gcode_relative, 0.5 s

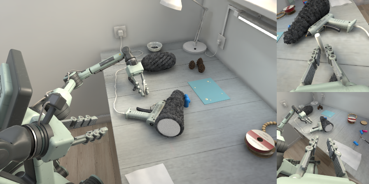R 393 137 318, 4 82 -57, 95 -20 -23, 32. L 247 616 32, 69 -43 -57, -53 -85 0, 17. Camera 687 -90 718, -43 64 -64, 84 53 -4

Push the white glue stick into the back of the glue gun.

T2 G91 G1 X0.1 Y-0.1 Z4.0 A0.0 B0.0 C0.0 S0.4
